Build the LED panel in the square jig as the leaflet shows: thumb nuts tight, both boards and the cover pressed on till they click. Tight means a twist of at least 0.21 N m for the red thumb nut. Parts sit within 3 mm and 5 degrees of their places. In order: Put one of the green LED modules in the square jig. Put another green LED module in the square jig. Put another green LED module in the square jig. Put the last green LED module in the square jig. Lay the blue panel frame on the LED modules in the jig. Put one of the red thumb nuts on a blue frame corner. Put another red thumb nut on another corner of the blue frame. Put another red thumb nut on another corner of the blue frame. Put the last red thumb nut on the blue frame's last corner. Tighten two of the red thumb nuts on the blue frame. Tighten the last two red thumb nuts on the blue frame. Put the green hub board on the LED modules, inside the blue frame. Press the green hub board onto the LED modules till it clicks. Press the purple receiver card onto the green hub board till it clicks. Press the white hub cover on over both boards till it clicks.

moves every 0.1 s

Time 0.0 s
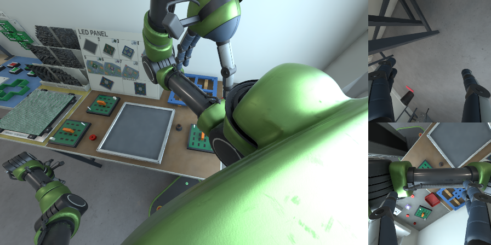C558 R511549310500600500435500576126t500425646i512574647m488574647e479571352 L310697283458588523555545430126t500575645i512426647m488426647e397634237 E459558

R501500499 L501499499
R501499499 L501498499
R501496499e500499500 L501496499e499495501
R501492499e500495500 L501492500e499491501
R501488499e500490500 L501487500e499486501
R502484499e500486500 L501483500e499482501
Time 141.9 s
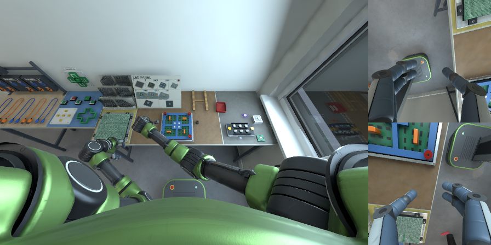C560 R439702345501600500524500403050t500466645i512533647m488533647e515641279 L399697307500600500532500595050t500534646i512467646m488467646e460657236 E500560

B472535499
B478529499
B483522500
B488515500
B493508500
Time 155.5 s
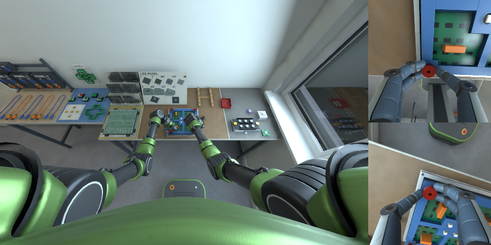C560 R526731360498600500408499460019t500480644i512516646m488517646e542651277 L471731360498600500600502494017t500518645i512484646m488483646e448651279 E500560

R501498499499576499500t500511497i500492498m500492498 L500498498499576499500
R501498498499575499500t500512496i500491497m500491497 L500498498498576500500
R500498498499575500500t500513496i500490497m500490497 L500498498498575500500
R500498498499575500500i500490496 L500498498498575501500
R500498498499575500500 L499498498498575501500
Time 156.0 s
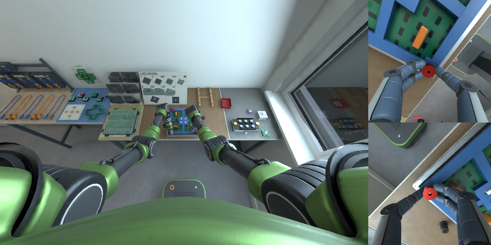C560 R526731360499600502421498561019t500480644i512516646m488517646e539641295 L471731359500600501543501410017t500518645i512484646m488484646e453641296 E500560

R500498498498575501500 L499498498499576501500
R500498498499576501500t500512496i500492497m500491497 L499498499499576501500
R499498498499576501500t500513495i500490496m500490496 L499498499499576501500
R499498499499576501500t500512496i500492497m500491497 L499498499499576501500
R499498499499575501500t500508498i500494498m500493498 L499498500500576502500
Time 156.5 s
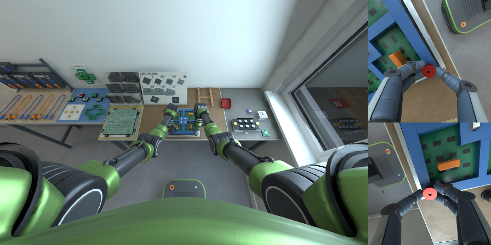C560 R526731359500600501515499599019t500480645i512516646m488517646e545640297 L471731359501600500443501418017t500518645i512484646m488484646e460641295 E500560

R500498499499575501500 L499498500500576502500
R499498499500575501500t500509497 L499498500501576502500
R499498499500575501500 L499498500501576501500
R499498499500575501500 L500498500501576501500
R499499499500575501500 L500498500501576501500
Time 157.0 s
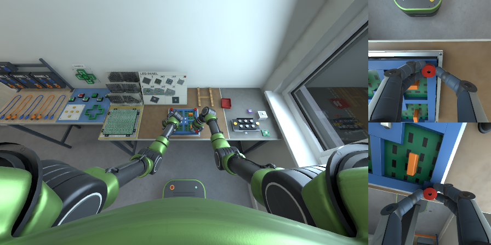C560 R526731360501600501594499535019t500480645i512516646m488517646e551650281 L471731360501600499401502510017t500518645i512484646m488484646e458650279 E500560

R499499499500575501500 L500498500501576501500
R499499499501576501500 L500498500502576501500
R500499499501573501500t500510497i500492497m500492497 L501498500502574500500
R500499499501568501500t500512496i500491497m500490496 L501498500503569500500
R500499500502561501500t500513495i500490496m500489496 L501498501503562500500
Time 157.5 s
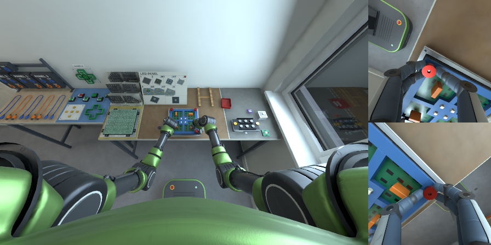C560 R526731360500600499570499429019t500480645i512516646m488517646e552655265 L471731360500600497469503595017t500518645i512484646m488484646e451656264 E500560

R499498500502544501500m500490496 L501498501503545500500
R499498500502525500500
hold
L500498501
hold
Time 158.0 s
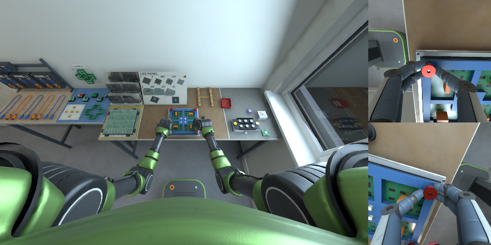C560 R526731361499600501538501407019t500481644i512516646m488517646e551656261 L471731360499600500508501600017t500518645i512484646m488484646e449656261 E500560

hold
R500498499500500500500
hold
R500498499500499500500t500507498i500494498m500493498 Lt500491497i500507498m500506498
R500498499500497499500t500501500i500499500m500499500 L501497499500498500500t500499500i500501500m500501500
R500497499500489499500t500499500i500501500m500501500 L501497499500490500500t500501500i500499500m500499500
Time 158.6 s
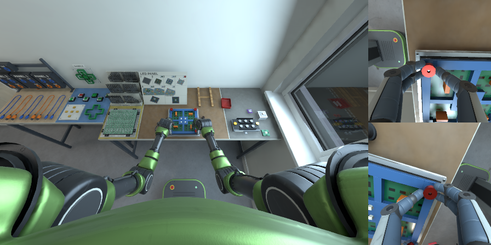C560 R526731360499600501538501408020t500480645i512516646m488517646e551656261 L471731360499600500507500600018t500518645i512483647m488483646e449656261 E500560

R500497498500473499500t500498500i500502500m500503500 L500497499500474500500t500502500i500498500m500498500
R500497498500457500500t500497500i500503500m500503500 L500497498500457500500t500503499i500497499m500497499
R500499498500443500500m500503500 L499498498501443500500t500504499i500497499m500496499
R499499499500434501500 L499499499501433501500i500497500m500497500
R499498500501427501500 L499499500501427501500t500502500
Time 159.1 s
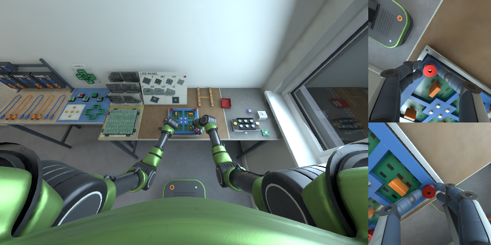C560 R526730360501600500588499453027t500476645i512520647m488521646e552655267 L471730360500600499443501582028t500524645i512479646m488479646e452655265 E500560

R499498500501424501500i500502500m500502500 L499498501501424501500t500501500i500498500m500498500
R499498500501423501500 L499498500501423501500t500500501i500498500m500498500
R499498499500423501500i500502500 L499498499501423501500t500500501
R500498498499424501500t500499500i500502500m500501500 L499498498500423501500
R500498497499424500500 L499498497499424501500
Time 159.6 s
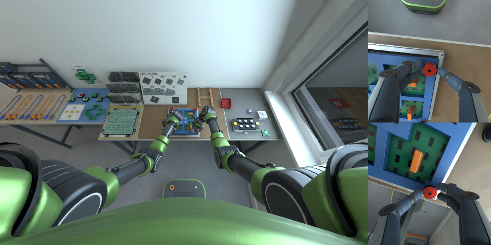C560 R526730360500600502583499555029t500476645i512522647m488523647e550648285 L471730360501600501401501488030t500524646i512477647m488477646e459649282 E500560

R500498497499424500500 L499498497499424501500
R500498497499423500500 L499498497499424500500
R500498498499423499500 L499498497499423500500
R500498498499423499500 L500498498499423500500
R500498498500424499500 L500498498499423500500
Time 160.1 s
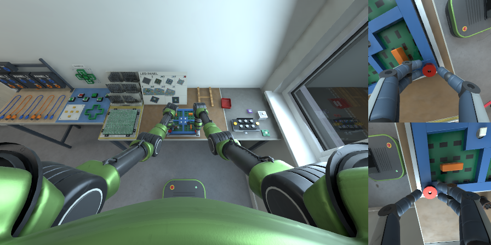C560 R526730360499600501490499599030t500476645i512523647m488523647e543639298 L471730359500600501464501407030t500524646i512477647m488477646e459640297 E500560

R501498498500424499500 L500498498499424500500
R501498498500424499500 L500499497500424500500
R501498498500423499500 L500499498500424499500
R501499498500423499500 L501499498500423499500
R501499499500423499500 L501498498500423499500
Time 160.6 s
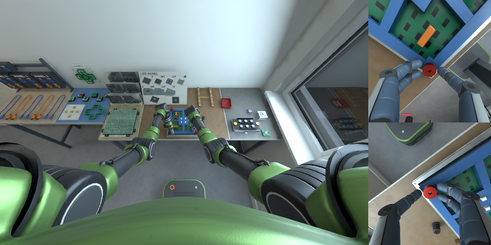C560 R526730360498600501408498538030t500476645i512523647m488523647e539643291 L471730360499600501565501424030t500524646i512477647m488477646e452643293 E500560

R501499499500424498500 L501498498500423499500
R501499499501424498500 L501498499500423499500
R501499499501424499500 L501499499501423499500
R501499499501423499500 L501499499501424499500
R501499499501424500500 L501499499501425499500
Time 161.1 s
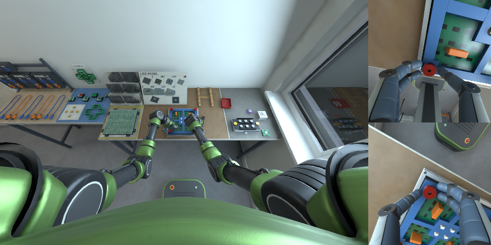C560 R526730360499600499423499436030t500476645i512523647m488523647e543652273 L471730360499600499598501522030t500524646i512477647m488477646e448653275 E500560

R501500499502426500500 L501500500501426500500
R501500500502441500500 L501500500502441500500
R501500501503464500500 L501500501503464500500
L501499501502484499500
hold
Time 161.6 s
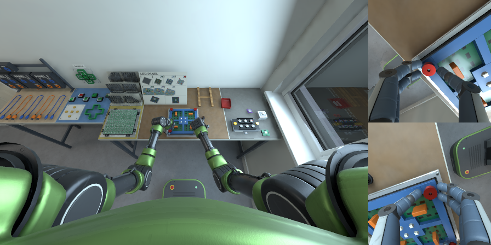C560 R526730361500600501475501403030t500476645i512523647m488523647e549656263 L471730361500600500566500575030t500524646i512477647m488477646e448656264 E500560

hold
hold
R499500498499481500500t500504500i500495500m500495500 L499500498500481501500t500495500i500505500m500504501
R499500499499465500500t500509500 L499500499500465501500m500509501
R499500500500468500500t500504500i500495500m500495500 L500500499501468500500t500494500i500505500m500504500
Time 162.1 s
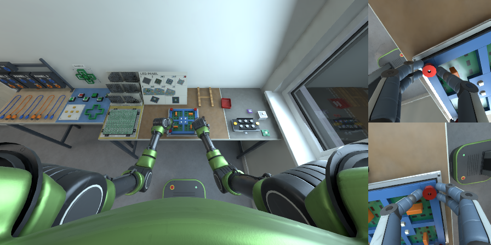C560 R526731360500600499498499400023t500480645i512519647m488519647e550656262 L471731360499600499547501588023t500521646i512480647m488481647e448656262 E500560

R500499501501485501500t500499500i500495500m500495500 L501499500501486500500t500499500i500505500m500506500
R500499500501512501500i500495500m500495500 L501500499501512500500i500505500m500501499
R500499499500534500500t500506499i500497499m500497499 L500500499500534500500t500495498i500503499m500506498
R500499500500551500500t500511497i500495498m500495498 L500500499500551500500t500488496i500506498m500509497
R501499500500563500500t500513496i500494497m500494497 L501499499500563500500t500486495i500507497m500509497
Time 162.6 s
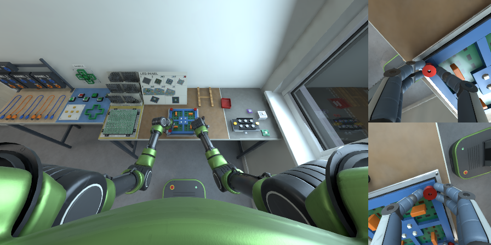C560 R526731361499600499469499405019t500481645i512517647m488517647e549656264 L471731360499600499571501570019t500520646i512483646m488483646e448656264 E500560

R501499500501570499500t500512496i500492497m500492497 L501499499500570499500
R501498500501574499500t500512495i500490496m500490496 L501499499500574499500t500486495i500508497m500509497
R501498499501576498500t500513495i500489496m500489496 L501499499500575498500t500485494i500509496m500510496
R501498499500576499500 L501498499499575499500t500484494i500510496m500511496
R501498499499576499500 L500498499499575499500
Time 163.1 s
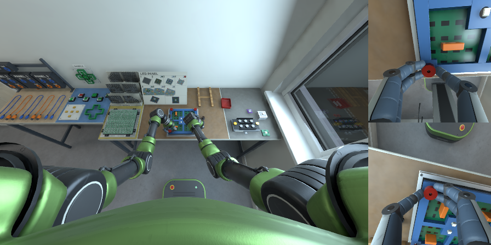C560 R526731360498600501402498479017t500482645i512516646m488517646e542651277 L471731360499600500597501475018t500518645i512483646m488483646e448651279 E500560

R501498499499576499500 L500498499499575499500t500485494
R500498499499576499500 L500498498499575499500
R500498499499575499500 L500498498499576500500
R500497499498575500500 L500498499499576501500
R500497498498575500500 L499498499499576501500
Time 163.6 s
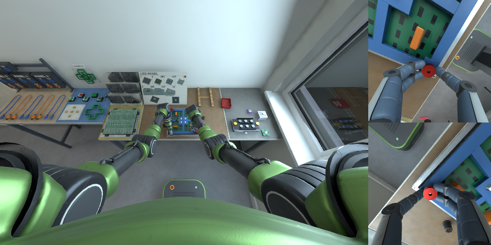C560 R526731360499600502434498575017t500482645i512516646m488516646e538641295 L471731360500600501525501403018t500518645i512483646m488483646e453641296 E500560

R500497498498576501500 L499498499499575501500
R500498498499576501500 L499498499499575501500
R500498498499576501500 L499498500500576501500
R500498499499576501500 L500498500500576501500
R499498499499576501500 L500498500500576502500
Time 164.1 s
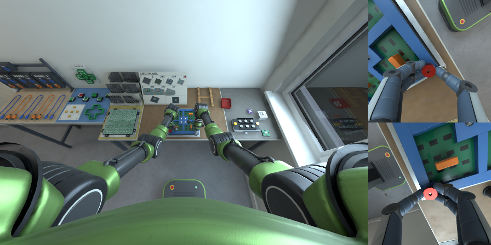C560 R526731360501600501533498594017t500482645i512516646m488516646e545640298 L471731359502600500428501430018t500518645i512483646m488483646e460640296 E500560

R499498499499576502500 L500498501501576502500
R499498499500576502500 L499498501501576502500
R499498499500576502500 L499498501501577501500
R499498499500576502500 L499498501501577501500
R499498499500576502500 L500498501502576501500
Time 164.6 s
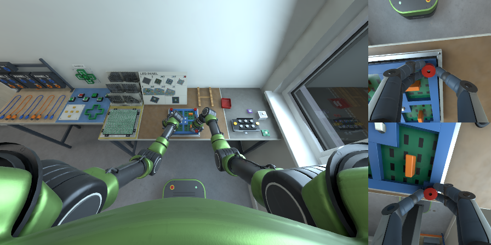C560 R526731360501600500599499517017t500482645i512516646m488516646e551650282 L471731360501600498404502529018t500518645i512483646m488483646e458650279 E500560

R499498499500576501500 L500498501502576501500
R500498499501576501500 L500498500502576500500
R500498499501573501500 L500498500502574500500
R500498500502568501500 L500498501503569500500
R500498501502563501500 L501498501503563500500
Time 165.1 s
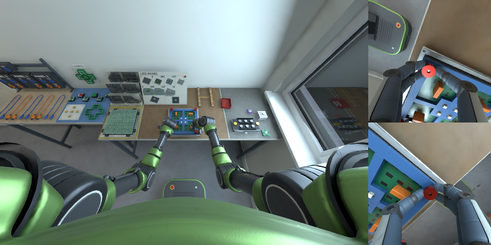C560 R526731360500600498565499424017t500482645i512516646m488516646e552655265 L471731360500600497475503597018t500518645i512483646m488483646e452655264 E500560

R499498501502547500500 L501497502503547500500
R499498501502528500500i500491497m500491497 L500497502503528499500
R499497501502512500500t500509497i500493498m500493498
L500498501
hold
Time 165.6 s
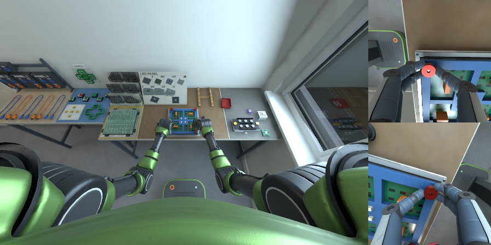C560 R526731361500600500537500407018t500482645i512517646m488517646e551656262 L471731360500600500508500600018t500518645i512483646m488483646e449656261 E500560

hold
R500498499500498500500t500506498i500495498m500495498 L500497499500498500500t500491497i500507498m500508498
R499497499500493500500t500501500i500499500m500499500 L500497499500494500500t500498500i500502500m500502500
R499497499500478500500t500499500i500501500m500501500 L500497499500478500500t500501500i500499500m500499500
R499497498500462500500t500498500i500502500m500502500 L500497499500462500500t500502500i500498500m500498500
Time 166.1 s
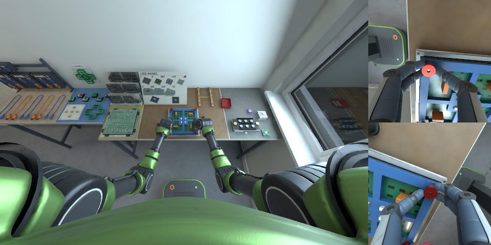C560 R526730361500600500549500413021t500481645i512519647m488518647e551656262 L471731360500600499495501600021t500520645i512482646m488481647e450656261 E500560

R500497498500447500500t500496500i500503500m500504500 L500497499500447500500t500503499i500496499m500497499
R500498499501436501500t500496500i500503500m500504500 L499498499501436501500t500503500i500496500
R499499499501428501500i500503500 L499498500501429501500t500503500i500497500m500497500
R499499500501425501500 L499499500501425501500
R499498500501423501500i500502500m500502500 L499498500501423501500t500501500
